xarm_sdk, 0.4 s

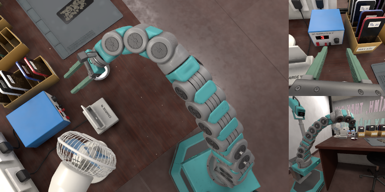R 602 436 851, -4 82 -57, 100 1 -5, 50. Camera 295 320 1694, 18 -10 -98, -44 -90 1
arm.set_servo_cartesian([602.4, 436.4, 851.0, -174.6, -55.3, 86.3])
arm.set_gripper_position(534)

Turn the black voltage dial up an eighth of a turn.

finish()
